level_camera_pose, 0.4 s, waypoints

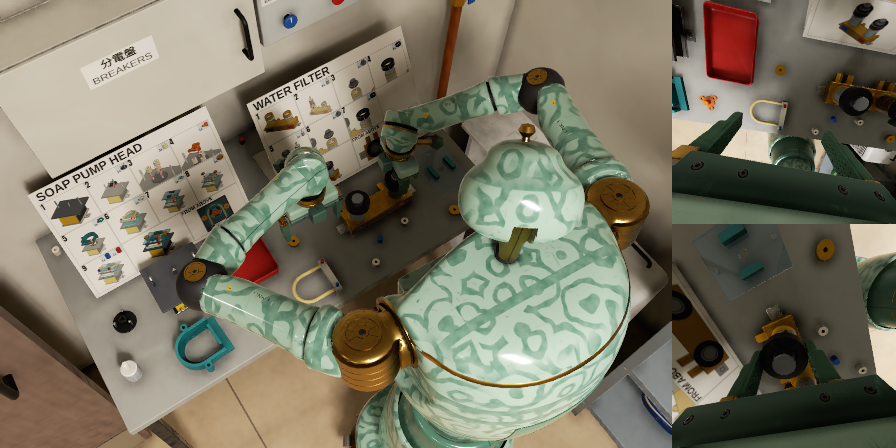R 113 1410 871, 1 100 0, 38 0 -93, 57. L -81 1313 703, 0 100 0, 87 0 49, 110. Base. Camera 1502, -2 88 47, 100 2 0
R528853468501600500538500407057 L480828426500600500587500549110 B500500500

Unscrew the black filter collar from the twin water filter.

R528852468500600499596499471047
